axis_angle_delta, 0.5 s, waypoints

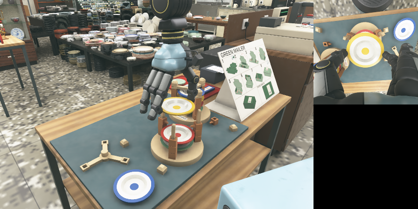R 578 99 184, -10 -3 -99, -26 96 0, 101, tips 0 -64 176, 30 105 172, 0 60 178, -30 95 176. Camera 54 342 480, 83 -29 -47, -33 -94 0

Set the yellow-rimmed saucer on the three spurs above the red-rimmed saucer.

position: -0.7 -0.4 -0.2; rotation: -0.16 0.99 0.03 0.8; gripper: 8.6; thumb: 0.0 1.3 0.0; index: 0.0 0.2 -0.2; middle: 0.0 -2.0 -0.1; ring: 0.0 0.0 0.0
